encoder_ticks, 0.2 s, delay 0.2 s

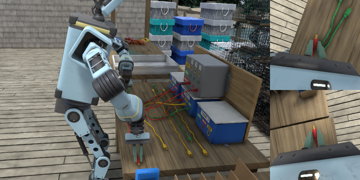R joints 72 81 -113 120 -148 75 -26, 227 -516 31, -1 -51 -86, -100 -2 2, 14. L joints 74 47 -113 125 -132 98 10, 228 300 35, -8 48 -87, 99 16 0, 14. Torso joints 485. Base. Camera 72 -1358 738, 14 91 -38, 99 -14 3
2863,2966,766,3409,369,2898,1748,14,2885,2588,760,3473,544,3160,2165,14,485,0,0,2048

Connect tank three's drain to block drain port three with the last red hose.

2925,3018,819,3499,378,2946,1575,0,2999,2565,776,3543,590,3221,2047,0,485,0,0,2048
